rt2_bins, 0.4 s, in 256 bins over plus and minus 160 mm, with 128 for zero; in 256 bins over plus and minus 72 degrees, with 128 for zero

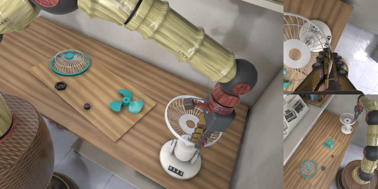R 172 -681 279, -1 1 -100, -98 -22 1, 6. Camera -257 -541 866, 68 11 -72, 28 -95 12

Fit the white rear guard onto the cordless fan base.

0 119 115 118 128 128 128 255
